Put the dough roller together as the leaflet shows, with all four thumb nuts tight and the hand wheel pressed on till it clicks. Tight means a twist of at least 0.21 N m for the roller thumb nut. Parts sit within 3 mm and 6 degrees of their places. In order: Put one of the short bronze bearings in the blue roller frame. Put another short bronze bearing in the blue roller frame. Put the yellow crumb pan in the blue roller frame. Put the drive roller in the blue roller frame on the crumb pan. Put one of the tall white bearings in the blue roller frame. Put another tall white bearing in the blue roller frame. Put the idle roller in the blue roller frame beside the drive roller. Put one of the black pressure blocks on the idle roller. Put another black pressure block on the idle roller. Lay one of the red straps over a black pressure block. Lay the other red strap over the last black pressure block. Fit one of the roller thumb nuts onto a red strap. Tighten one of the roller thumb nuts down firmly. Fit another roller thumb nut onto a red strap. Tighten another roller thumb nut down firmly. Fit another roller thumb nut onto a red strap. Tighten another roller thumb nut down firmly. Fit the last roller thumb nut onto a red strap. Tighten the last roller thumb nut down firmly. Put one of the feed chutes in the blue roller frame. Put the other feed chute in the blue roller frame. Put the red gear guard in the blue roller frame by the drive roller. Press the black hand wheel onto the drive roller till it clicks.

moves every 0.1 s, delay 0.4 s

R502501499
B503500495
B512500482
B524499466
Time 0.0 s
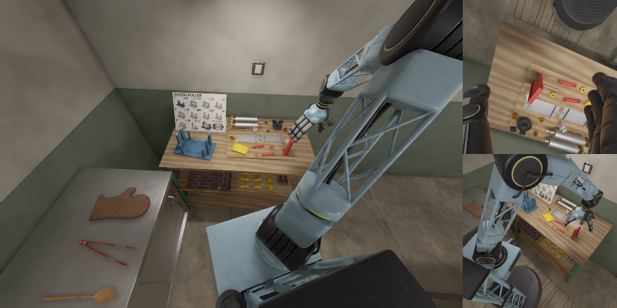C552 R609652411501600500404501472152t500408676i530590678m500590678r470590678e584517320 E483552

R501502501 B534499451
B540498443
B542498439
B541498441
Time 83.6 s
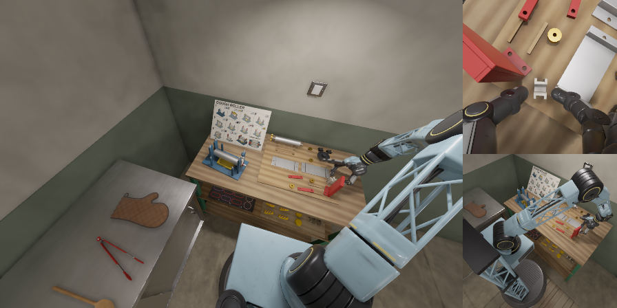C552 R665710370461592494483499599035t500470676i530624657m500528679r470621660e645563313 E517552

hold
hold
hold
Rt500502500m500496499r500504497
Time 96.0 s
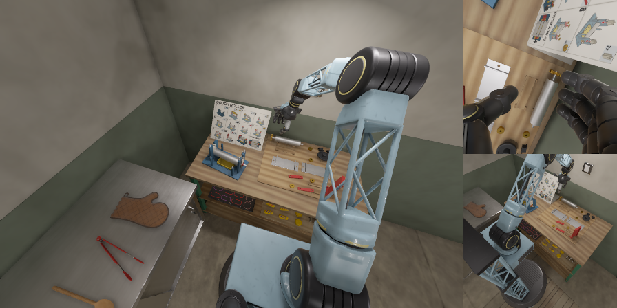C552 R585669444489598513503487599064t500453676i530541678m500540678r470541678e583541335 E517552

R511539507500506497500i500501500
R502537506501502498500
R501537505t500501500
R502536505
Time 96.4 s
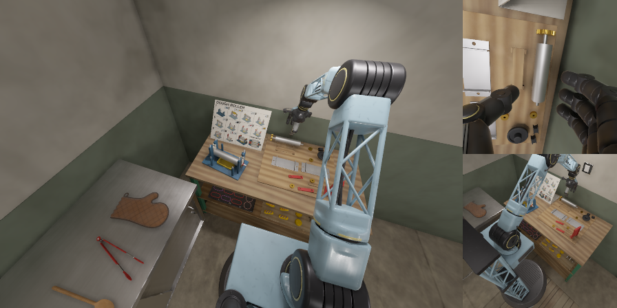C552 R605677449501599516525484595063t500455676i530541678m500541678r470541678e584549341 E517552

R502535505
R502530504
R502524502
R502514501
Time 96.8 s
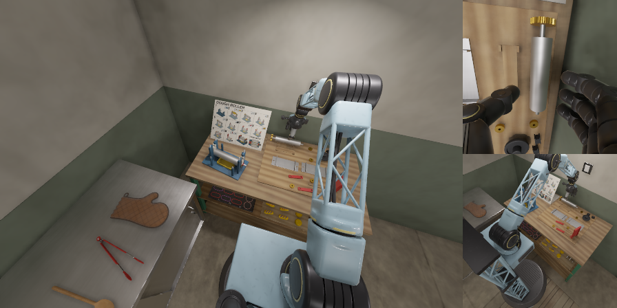C552 R608692452505599516530484594063t500455676i530541678m500541678r470541678e584559348 E517552

R501507501
hold
hold
R501501499
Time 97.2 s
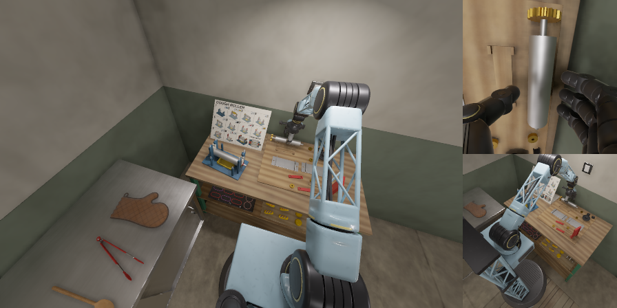C552 R609706454505599516530484594062t500456676i530541678m500541678r470541678e585567353 E517552

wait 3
R501506499502501500500
R502511499503501500500
R502516500503500500500
R502519502
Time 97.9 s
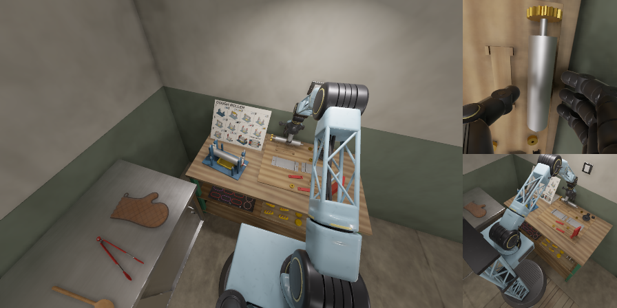C552 R609707455505599516530483594062t500456676i530541678m500541678r470541678e585568354 E517552

R502519502
R501517502
R501511501
R501507500
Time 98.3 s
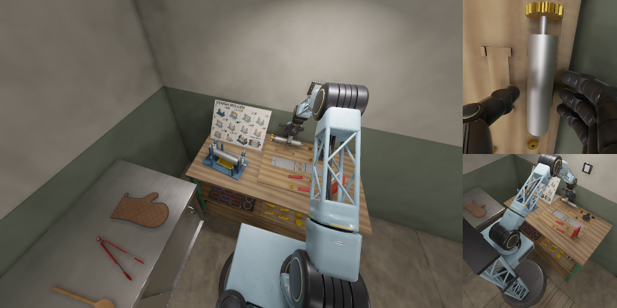C552 R609709455505598519531481593062t500456676i530541678m500541678r470541678e586569354 E517552

R501503500
hold
hold
hold
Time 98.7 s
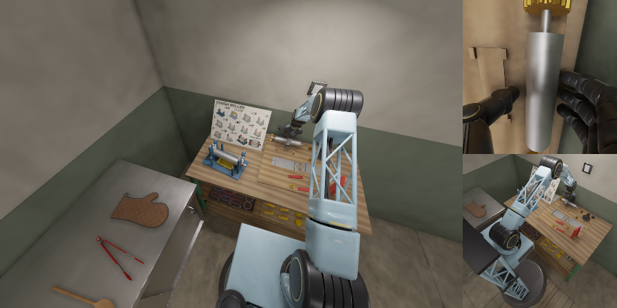C552 R609717456505598519530480593062t500456676i530541678m500541678r470541678e586574356 E517552

Rt500502500i500498500m500498500r500498500
Rt500505500i500495500m500495500r500495500
hold
Rt500505500i500495500m500495500r500495500
Rt500505500i500495500m500495500r500495500
Rt500505500i500495500m500495500r500495500
Rt500505500i500495500m500495500r500495500
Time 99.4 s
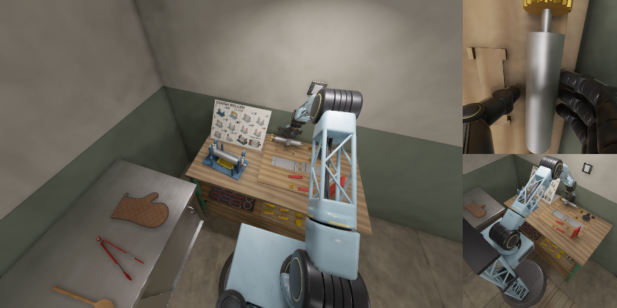C552 R609717456505598520530480593059t500457676i530540678m500540678r470539678e586574356 E517552

Rt500505500i500501500m500501500r500501500
Rt500505500i500501500m500501500r500501500
Rt500501500i500499500m500499500r500499500
Rt500510497i500492498m500491498r500491498
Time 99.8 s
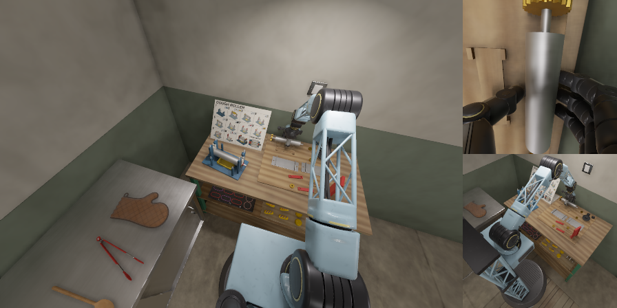C552 R609717456505598520530480593047t500464676i530534678m500534678r470534678e586574356 E517552

Rt500521493i500485497m500485497r500485497
R501500499t500530488i500482495m500482495r500482495
R501493499
R501484498i500482495m500482495r500482495
R500467498499501500500
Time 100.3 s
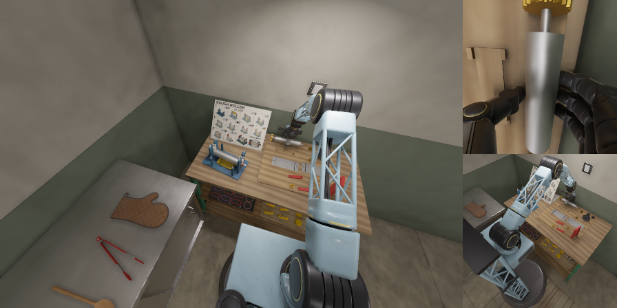C552 R609717456505598520530480593042t500468676i530533678m500533678r470533678e586574356 E517552

R499454497
R496444494499501501500
R493443489498502501500
R488446483498502501500
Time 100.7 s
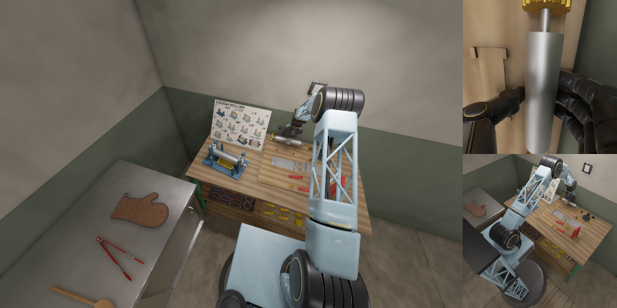C552 R609714455505598519531480593040t500468675i530532678m500532678r470531678e586573355 E517552

R482453477497502501500
R476460471497502501500
R472467466498502501500
R469476461498502501500
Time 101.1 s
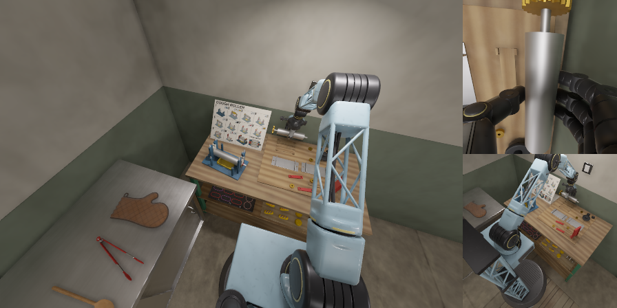C552 R606692452505598517533482593040t500468675i530532678m500532678r470531678e583559349 E517552

R468482459
R468488459497501501500
R467491458497502501500
R466493458
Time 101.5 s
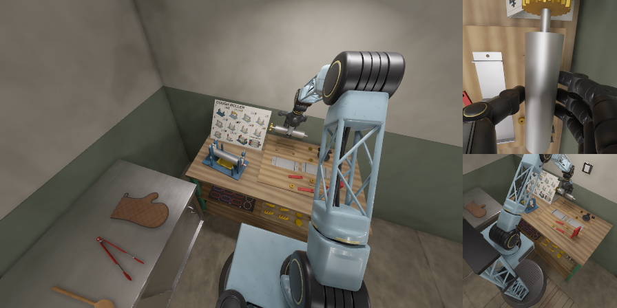C552 R595677439504599515536485592040t500468675i530532678m500532678r470531678e576543338 E517552

R464493459498501501500
R463492461497501501500
R461492464497502501500
R458492467497502501500
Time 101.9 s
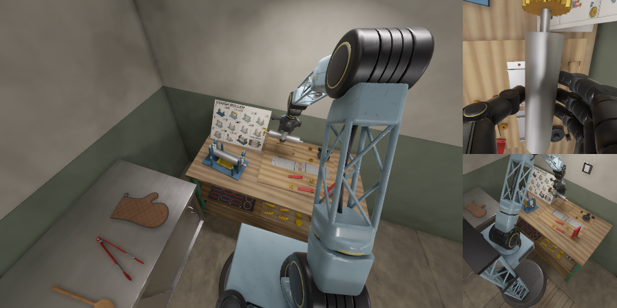C552 R581673422504599512538487591040t500468675i530532678m500532678r470531678e567531326 E517552

R455491471497502501500
R453491477
R451491482498501501500
R449491489498502501500
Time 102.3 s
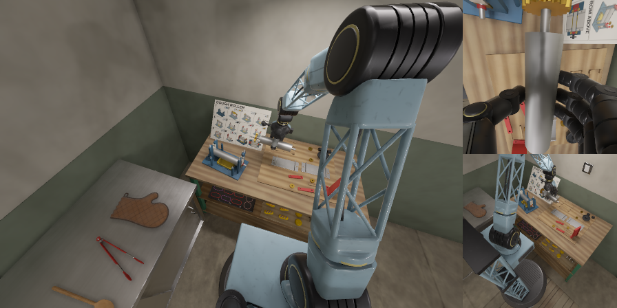C552 R564671406504599510541490591040t500468675i530532678m500532678r470531678e559522316 E517552

R448491495498502501500
R448491504498501501500
R449491510498501502500e467512511
R450493515498502502500e467516516
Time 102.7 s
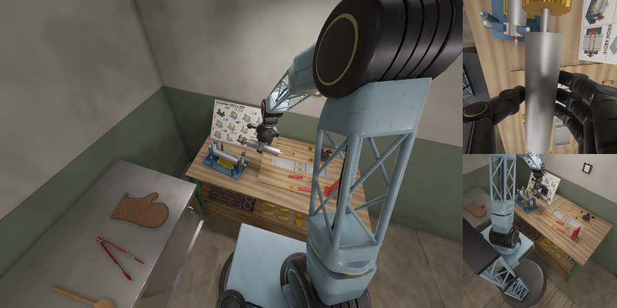C552 R543667397503600507543492590040t500468675i530532678m500531678r470531678e550518308 E517552

R450496517
R451502517499501501500
R453509516499502502500
R461522513498502502500
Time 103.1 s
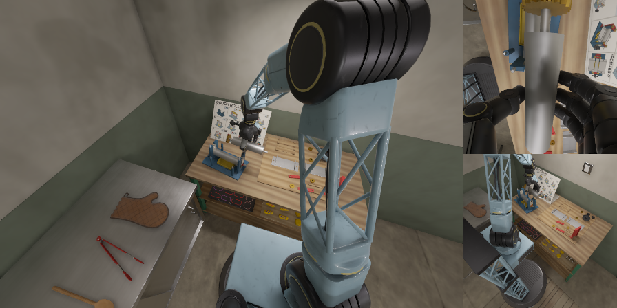C552 R520665399502600504545496589040t500468675i530532678m500532678r470531678e540519308 E517552

R472531510
R486530505500501501500
R496522501
R502511499
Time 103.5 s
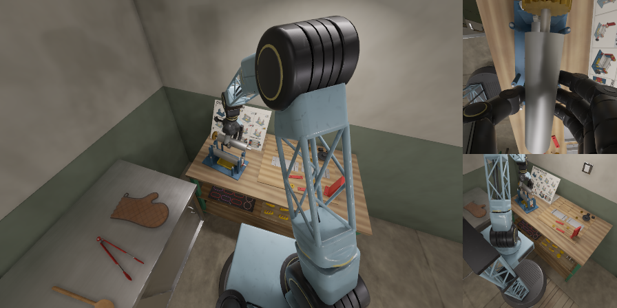C552 R499668407501600501548499588040t500468675i530532678m500532678r470531678e530526315 E517552

R503504499
hold
R502498499
hold
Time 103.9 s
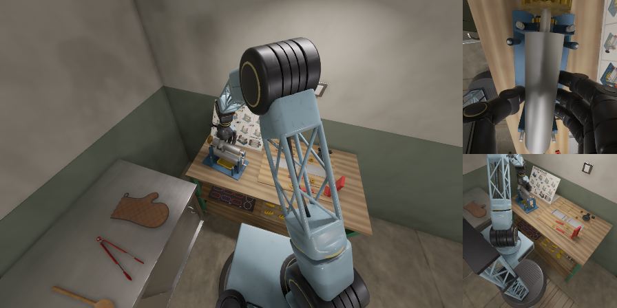C552 R493680409500600500549500587040t500468675i530532678m500532678r470531678e524535323 E517552

hold
R502498499
R502500499
R502502499
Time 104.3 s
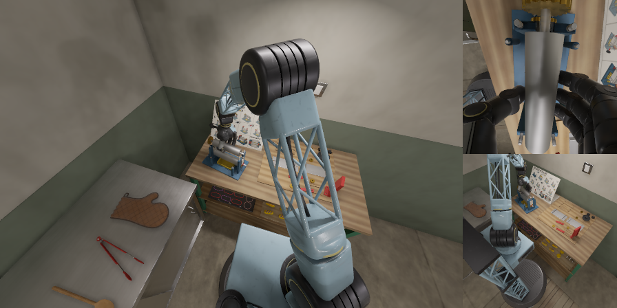C552 R493681409500600501549500587040t500468675i530532678m500532678r470531678e524535324 E517552

R502503499501501501500
R502503499
R502503499
R501503499
R501503499
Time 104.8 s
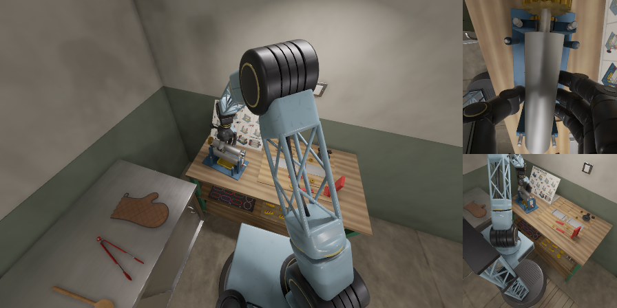C552 R493682409500600501549500587040t500468675i530532678m500532678r470531678e524536324 E517552

R501503499
R502503500
R502503500
R501503499
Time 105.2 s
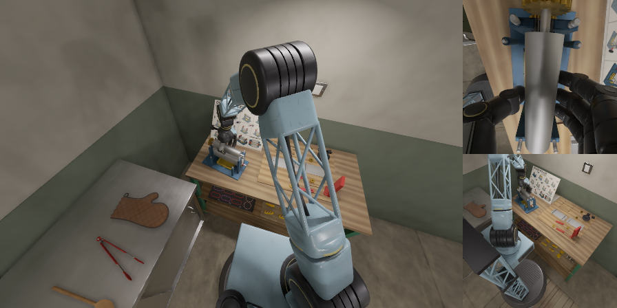C552 R493685409499600501550499587040t500468675i530532678m500532678r470531678e524536325 E517552

R501503499
R501503499
R502503499
R502502499
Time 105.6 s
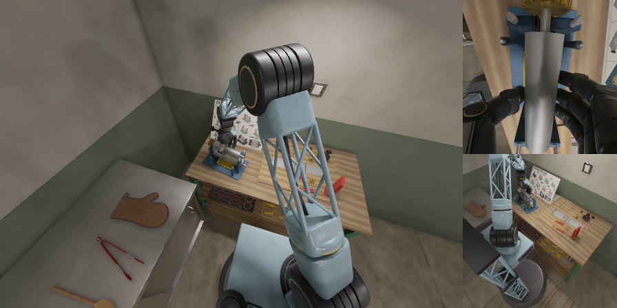C552 R493687409499600501550499587040t500468675i530532678m500532678r470531678e524538326 E517552

R501502499
R501503499
R501503499
R502503500
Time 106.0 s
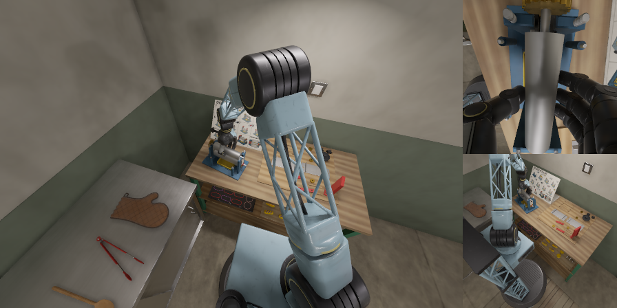C552 R493690409499600501550499587040t500468675i530532678m500532678r470531678e523539328 E517552

R502503500
R501502499
R501500499
hold
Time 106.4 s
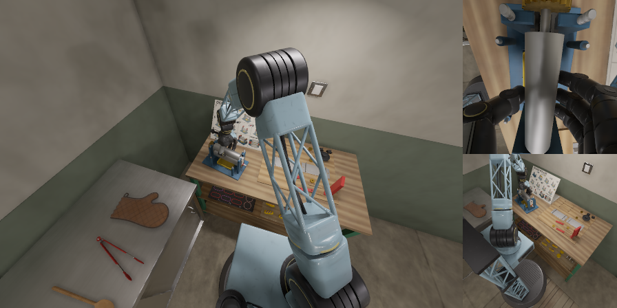C552 R493692409499600501549499587040t500468675i530532678m500532678r470531678e523540329 E517552

hold
R501502499t500526491i500487498m500485496r500487498
Rt500508501i500506503m500499502r500506503
Rt500481508i500545503m500525506r500540505
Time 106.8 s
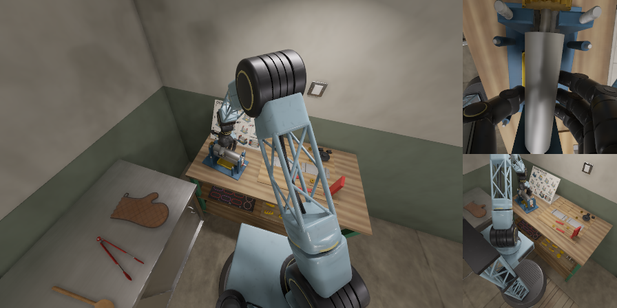C552 R493694409499600501549499587040t500468675i530532678m500532678r470531678e523541330 E517552

Rt500450505i500579487m500546503r500570492
Rt500446500i500571482m500552497r500571483
Rt500458494i500542482m500535494r500553476
Rt500477493i500517489
Rt500488495i500512490r500514489
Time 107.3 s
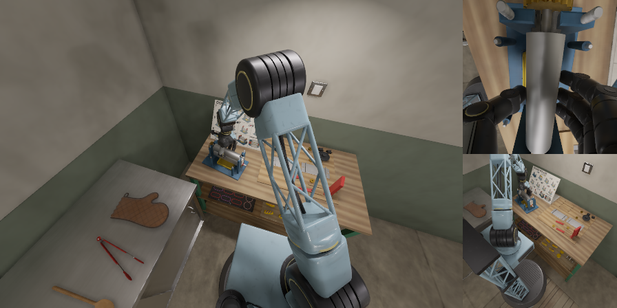C552 R493694409499600502549499587048t500467678i530544682m500538681r470543682e523541330 E517552

Ri500509493
R502498499t500499499m500498500
R501491499t500504500m500494500
R502480500500503500500t500508500m500491500
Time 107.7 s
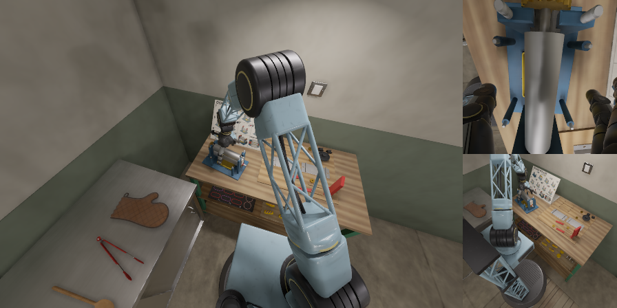C552 R493694409499600502549499587151t500414679i530616664m500589679r470619662e523541330 E517552

R505466500500510501500t500510499m500490499
R513456501501518502500t500510499m500490499
R528453503501525502500t500508499m500490499
R543458505501529502500t500507500m500490500
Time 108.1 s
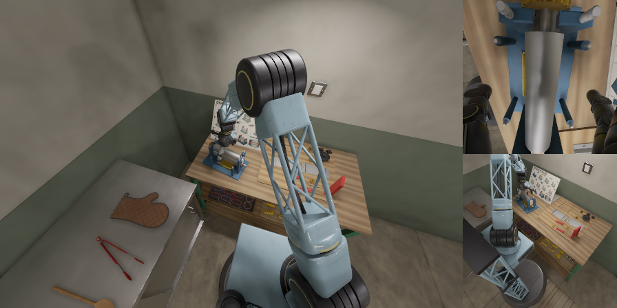C552 R493693409499600502550499587152t500411677i530625657m500587679r470625657e523540329 E517552

R556472507502531502500t500506500m500490500
R563487507502530502500t500507500m500490501
R566499508502527501500t500508499m500489500
R567505509503524501500t500508500m500489500
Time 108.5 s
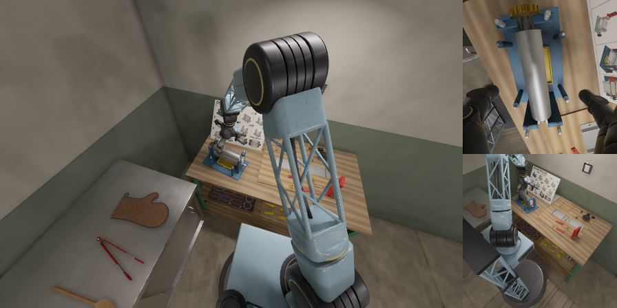C552 R499675410498600504569499572127t500423676i530625657m500573678r470625657e526531320 E517552

R566509508503523500500t500508500m500489500
R567510508502523500500t500508500m500489500
R566510507502522500500t500509500m500488500
R566510508503522499500t500509500m500488500
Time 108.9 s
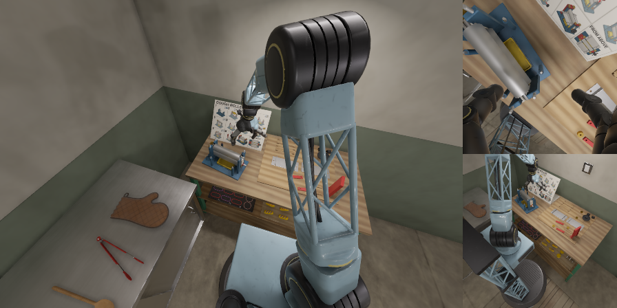C552 R520667412497600508592500540110t500429676i530625657m500562678r470625657e534525316 E517552

R566510507503522499500t500509500m500488500
R566510508503522499500t500509500m500489500
R566511508502522499500t500509500m500489500
R565511508502522499500t500510500m500495500
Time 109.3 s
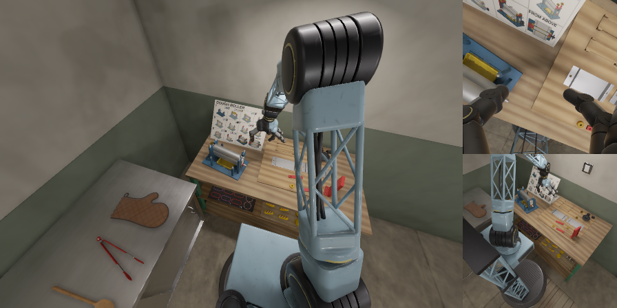C552 R552671416500599512600500502084t500439676i530625657m500547678r470625657e542527320 E517552

R565510508503522498500t500511500m500495500
R566510508503523498500t500512500m500496500
R566510508502523498500t500512500
R566511508502522498500t500512500
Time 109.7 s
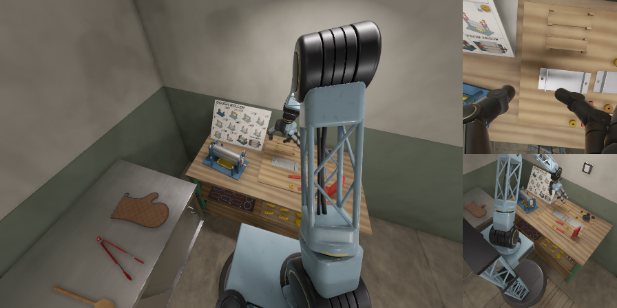C552 R580675419505599515595500469060t500449676i530625657m500533678r470625657e548531327 E517552

R565511508502522498500t500505499i500499501m500491498r500499501
R565510508502522497500i500500499m500499500r500500501
R565511509502522497500t500503500m500501500
R565511509502522497500t500504500
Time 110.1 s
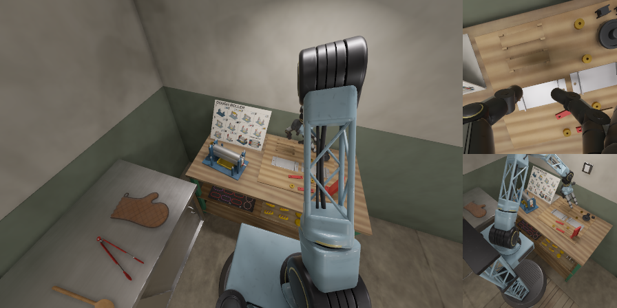C552 R608679423512598515579500439042t500462676i530625657m500527678r470625657e555539336 E517552

R566511508502523497500i500503497
R566511508501524496500t500502500i500503497r500501499
R565512509501526496500i500503497
R563514509501526496500
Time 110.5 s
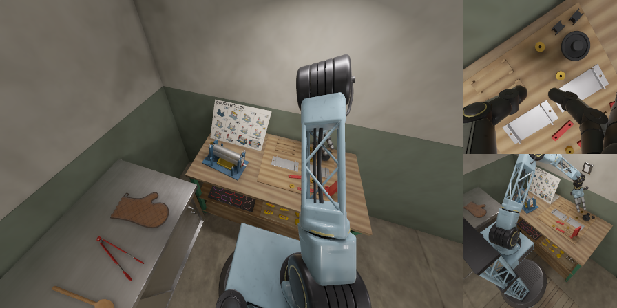C552 R632682426518598512558499418033t500468676i530623659m500524678r470625657e562551346 E517552

R559515507501522497500i500503497
R548516506501515497500i500506495
R530517504501508498500
R513516502501503499500i500507493
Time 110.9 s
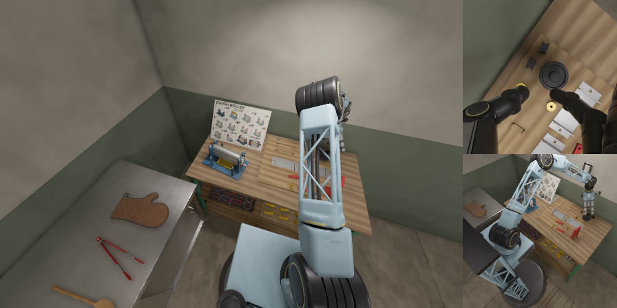C552 R664687430526596504520499402031t500471676i530619662m500526678r470624658e572570357 E517552

R504510501501501499500i500503497
R502506500i500502498
hold
Ri500504496
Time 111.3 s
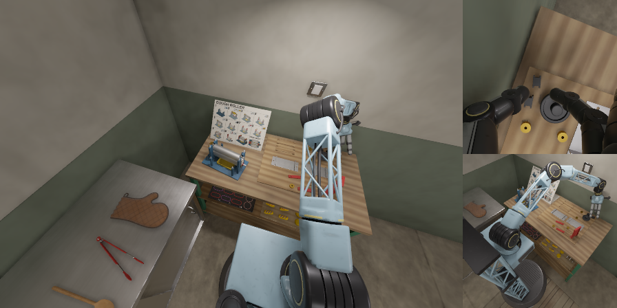C552 R684694432529596497496498400031t500471676i530622660m500526678r470623658e585588362 E517552

hold
hold
Ri500503497
hold
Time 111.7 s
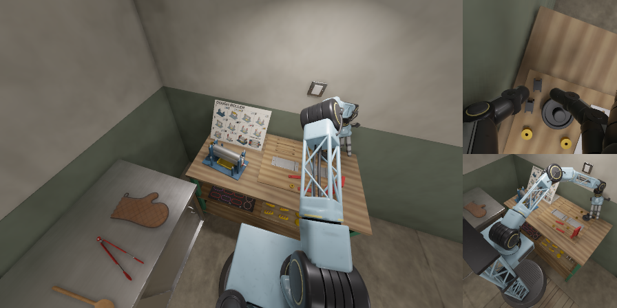C552 R685696432530595498494499400031t500471676i530622660m500526678r470623658e586590362 E517552

R500502500
Ri500503497
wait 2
R501502500i500503497
R501504500
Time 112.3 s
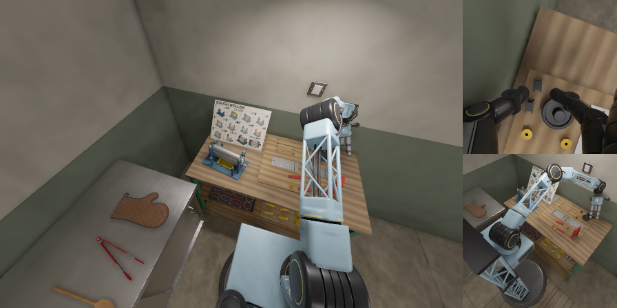C552 R685696432530595498495499400031t500471676i530621660m500526678r470623658e585590362 E517552

R501507500
R501508499i500503497
R501507499
R501507500i500503497
R501507500i500507494
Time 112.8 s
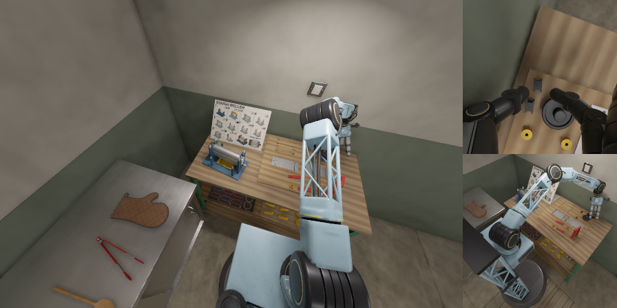C552 R685697432530595498495499400031t500471676i530619662m500526678r470623658e585590363 E517552

R501507500
R501507499i500508493
R501507499501500500500i500503497
R501507500
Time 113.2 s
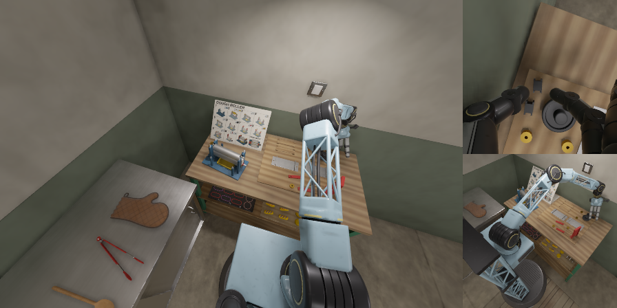C552 R685700432530595498495499400031t500471676i530617663m500526678r470623658e586592363 E517552

R501507500
R501507499
R501507499
R501507500
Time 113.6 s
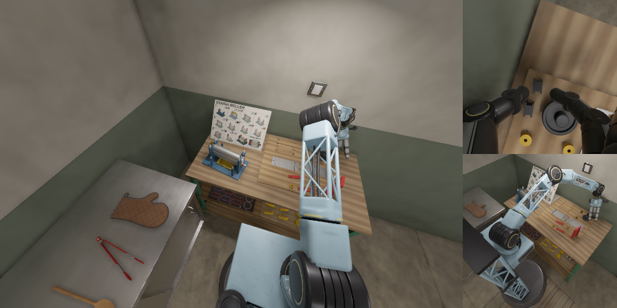C552 R684702432530595498495500400031t500471676i530625657m500526678r470623658e586593363 E517552

R501507500
R501507500
R501507499
R501507500
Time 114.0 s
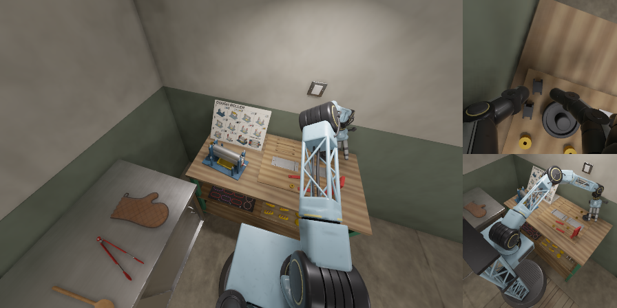C552 R684705432530595499495500400031t500471676i530625657m500526678r470623658e586594364 E517552

R501507500
R501507500
R501507499
R501507500
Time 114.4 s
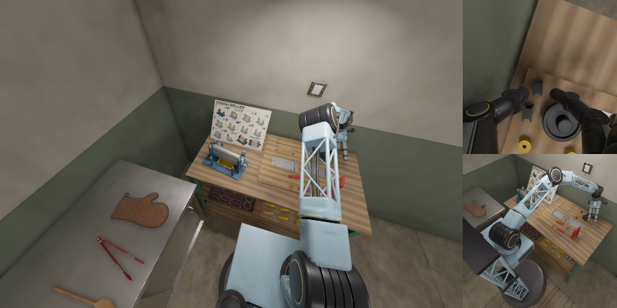C552 R684707432530595498495500400031t500471676i530625657m500526678r470623658e586595364 E517552

R501507500
R501507500
R501507500501500500500
R501507500
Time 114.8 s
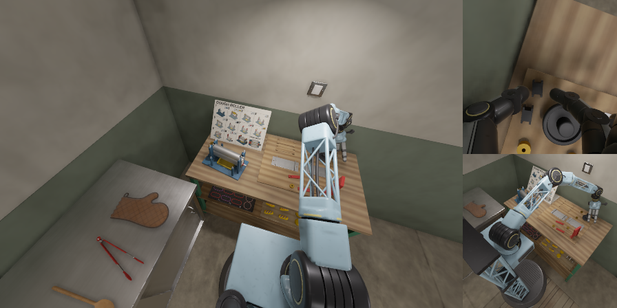C552 R684710432530595498495500400031t500471676i530625657m500526678r470623658e586597364 E517552

R501507499
R501507500
R501507500
R501507500
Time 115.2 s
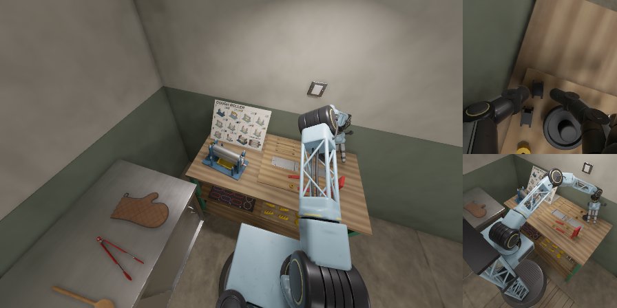C552 R684712432531595499495501400031t500471676i530625657m500526678r470623658e587598364 E517552

R501507499
R501507500
R501507500
R501507500
